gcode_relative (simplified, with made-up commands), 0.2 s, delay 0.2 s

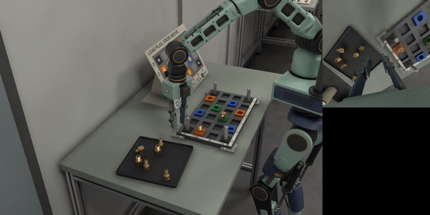R 288 526 121, 0 -1 -100, -14 -99 1, 34. Base. Camera -430 1372 871, 59 -62 -53, -74 -67 -4

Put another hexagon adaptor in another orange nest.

G91 G1 X9.0 Y28.2 Z-15.6 A0.0 B0.0 C-5.3 S34.4
